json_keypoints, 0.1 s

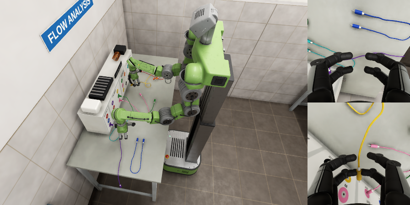R 542 -223 111, 1 1 -100, -78 63 0, 23, tips 19 -12 135, 18 28 145, -18 11 130, -18 -11 130. L 481 315 139, 0 0 -100, -24 97 0, 26, tips 18 21 130, 18 -21 131, -18 -21 131, -18 21 130. Base. Camera 163 896 1284, 11 -62 -78, -98 -17 0
{"right": {"points": [541.2, -224.2, 231.0, 558.8, -236.4, 111.0, 524.9, -209.2, 111.1], "thumb": [18.6, -11.7, 135.0], "index": [18.4, 27.7, 145.4], "middle": [-18.4, 10.9, 129.9], "ring": [-18.4, -10.7, 129.9]}, "left": {"points": [480.9, 315.3, 258.8, 475.3, 337.4, 138.8, 486.4, 293.0, 138.8], "thumb": [18.3, 21.0, 130.4], "index": [18.4, -20.8, 130.7], "middle": [-18.4, -20.8, 130.5], "ring": [-18.4, 20.9, 130.5]}, "base": [0.0, 0.0, 0.000]}

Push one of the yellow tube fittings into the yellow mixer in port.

{"right": {"points": [538.5, -205.5, 206.4, 552.1, -222.8, 86.4, 531.4, -184.1, 86.5], "index": [18.4, 27.3, 144.9], "middle": [-18.4, -27.0, 93.5], "ring": [-18.4, 27.1, 93.6]}, "left": {"points": [481.5, 315.1, 258.6, 475.8, 337.2, 138.6, 486.8, 293.0, 138.6], "thumb": [18.3, 20.6, 129.7], "index": [18.4, -20.6, 130.8], "middle": [-18.4, -21.0, 130.7], "ring": [-18.4, 20.9, 130.7]}, "base": [-0.1, 0.0, 0.000]}
